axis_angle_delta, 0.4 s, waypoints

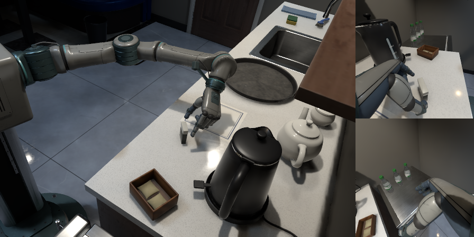R 498 -72 297, 33 58 -75, 70 -68 -21, 93, tips 15 -10 122, 21 103 119, 4 105 123, -13 105 119, -28 101 98. L 529 469 69, -29 -42 -86, -83 56 0, 45, tips 15 -4 122, 15 -91 122, 7 -37 87, -9 -31 78, -19 -32 70. Camera 925 -83 673, -48 58 -65, 71 70 11

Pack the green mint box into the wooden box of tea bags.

right position: 0.0 0.0 0.0
left position: -0.6 -0.9 -3.1; rotation: -0.46 0.39 -0.80 4.7; gripper: 4.1; thumb: 0.0 -0.5 0.0; index: 0.0 0.3 0.0; middle: 0.0 0.0 -0.1; ring: 0.0 0.0 0.0; little: 0.0 0.0 0.0
